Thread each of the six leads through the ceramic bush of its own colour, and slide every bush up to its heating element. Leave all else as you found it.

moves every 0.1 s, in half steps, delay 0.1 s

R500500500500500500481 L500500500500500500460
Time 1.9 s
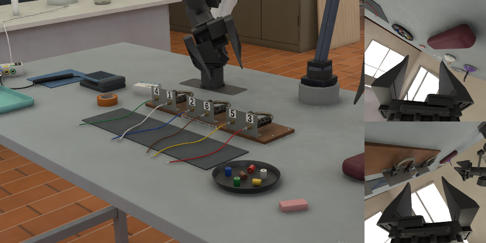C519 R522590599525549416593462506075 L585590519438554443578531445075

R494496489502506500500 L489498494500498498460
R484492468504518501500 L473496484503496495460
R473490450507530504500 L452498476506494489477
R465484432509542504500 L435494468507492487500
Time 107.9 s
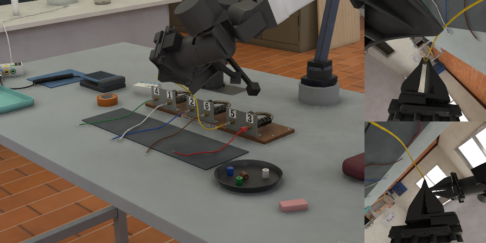C519 R501584549438530427548441435000 L484575549423530555475566429011

hold
hold
L511494506
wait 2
R499492494496502499500 L511496504501502496500
R493490496498506502500 L511500504501502494500
R492490498 L511500504
hold
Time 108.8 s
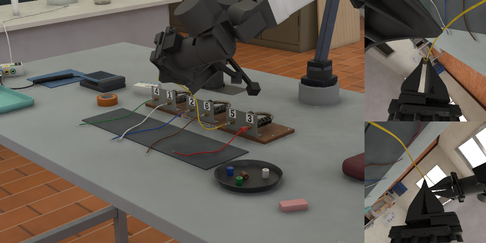C519 R501584549438530428548441435000 L484576549423531556477567430011

hold
hold
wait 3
R490488498494510501500 L505490503507498495500
R484486501492514500500 L504486503512494492500
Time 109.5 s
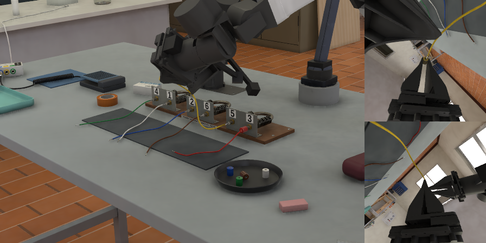C519 R501584549437530428547441435000 L485576549423532556477567430011

L504486503514494491500
R488486500492512498500
hold
hold
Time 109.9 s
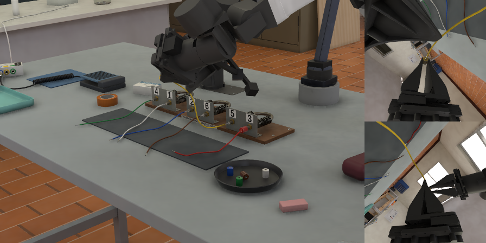C519 R499584550434529430545440433000 L485576549423532555481571432011

hold
hold
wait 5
R497492495 L502488500504498499500
R499492496496502499500 L500486500507498497500
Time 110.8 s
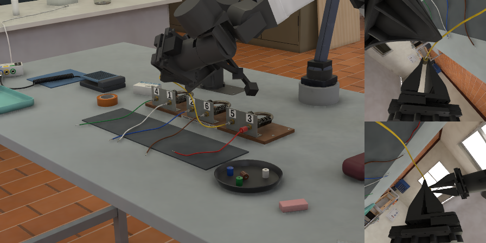C519 R499583550434528431544440433000 L485576549423532555481572433011

hold
hold
hold
hold
hold
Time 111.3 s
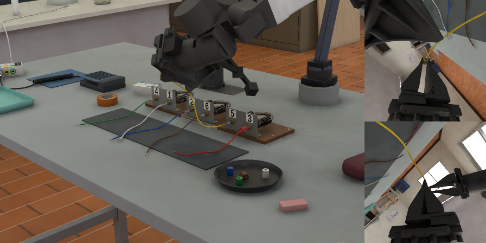C519 R499583550434528431544440433000 L485576549423532555483573434011

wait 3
R499492494495502497500 L508492502498504502500
R501492494493504496500 L513496505495510503500
R501492494491504494500 L517500507491514504500
R504490493491504494500 L519500508491516506500
R501490494 L517498507493514505500
hold
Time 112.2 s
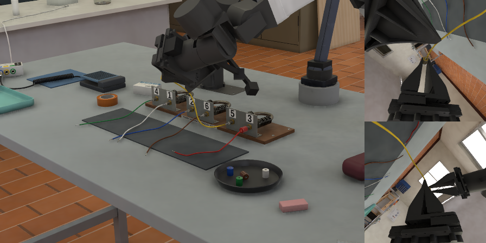C519 R499583549434528430543438434000 L486577549425533557479571432011

hold
hold
hold
hold
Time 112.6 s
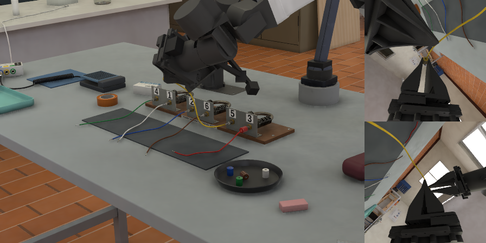C519 R499583549434528430542437435000 L487577550426533559477569432011

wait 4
R498490498495506497500 L511496504498508500500
R496488497493508496500 L517500507496510499500
R494488499491510496500 L521502508496512499500
R494488499491510496500 L523502509496514499500
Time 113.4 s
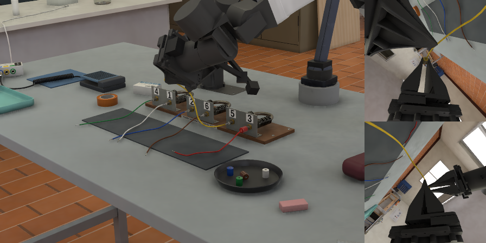C519 R499583549433528431540436435000 L488578550427534560476569432011

hold
hold
R498490498 L509492504
R498490498494504499500
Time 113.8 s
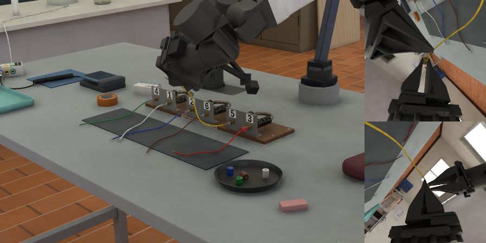C519 R498583549432528432538434435000 L489579551429535562474568432011

hold
hold
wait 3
R502506500502502509500 L508478500499504514500
R505518503506500520500 L515468499499504526500
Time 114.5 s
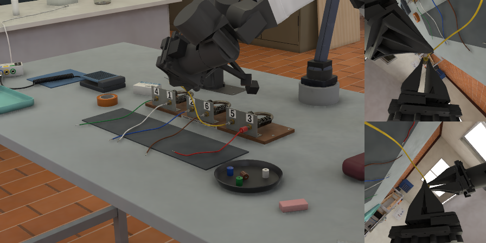C519 R498583549432528432538434435000 L490579551430535562474568432011

R509516506510496531500 L521462498496506540500
R509514508511494539500 L527452499494506552500
R504508509510496541500 L521438498492506558500
R501494506505498538500 L515430499492506558500
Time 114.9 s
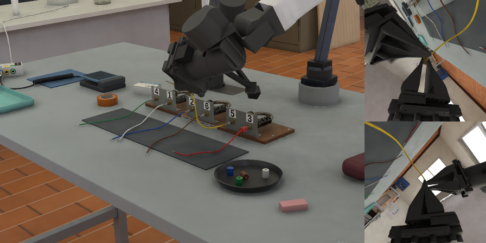C519 R500585550431524431547442433000 L493582552428529563467565432011

R498490502502500529500 L508430500492506549500
hold
L503444496
R495504505500502508500
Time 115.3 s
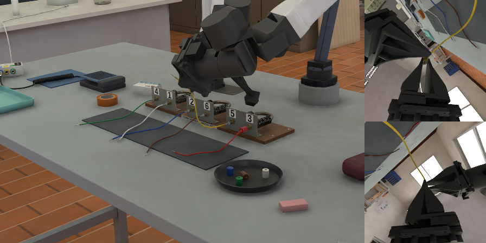C519 R501583550430516430555449434000 L494578552425518563456557431011

hold
R499512506
hold
L511468498500502508500
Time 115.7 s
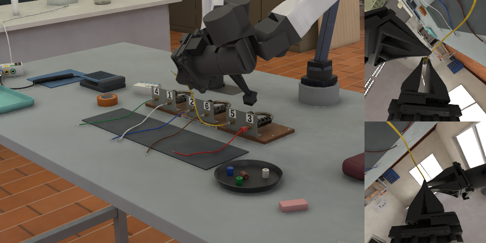C519 R500582550430514430555449434000 L493577552425516564453555431011

hold
hold
hold
hold
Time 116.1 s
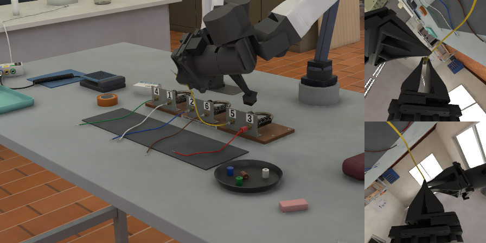C519 R500582550430514430555449434000 L493577552425516564453555431011

hold
hold
R497504504500504502500 L507482497499502504500
R494494501498504502500 L507494497496502499500
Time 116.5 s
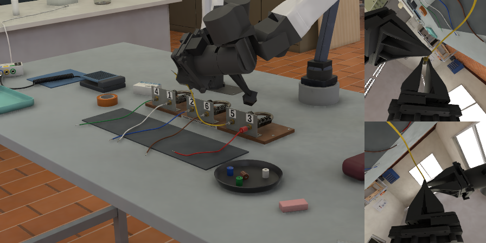C519 R500582550430514430555449434000 L493577552425516564453555431011

R494490501498506502500 L507498497
R493490503 L507500497496502497500
hold
L505494497496502499513
